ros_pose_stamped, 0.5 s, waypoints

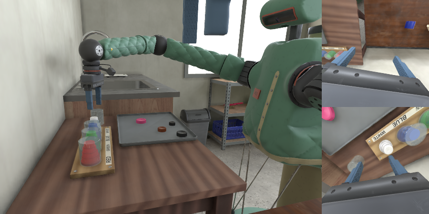R 836 -28 115, 0 0 -100, 15 99 0, 74. L 558 521 334, 0 0 -100, 0 100 0, 110. Camera 622 775 301, -7 -97 -24, -100 6 1
right_pose: {position: {x: 0.8360, y: -0.0281, z: 0.1155}, orientation: {x: 0.076, y: 0.997, z: 0.002, w: 0.001}}
right_gripper: {position: 0.0743}
left_pose: {position: {x: 0.5583, y: 0.5214, z: 0.3342}, orientation: {x: 0.000, y: -1.000, z: 0.001, w: 0.001}}
left_gripper: {position: 0.1100}

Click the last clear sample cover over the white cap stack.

right_pose: {position: {x: 0.8526, y: -0.1221, z: 0.0881}, orientation: {x: 0.001, y: 1.000, z: 0.000, w: 0.003}}
left_pose: {position: {x: 0.5585, y: 0.5214, z: 0.3343}, orientation: {x: 0.000, y: -1.000, z: 0.001, w: 0.001}}
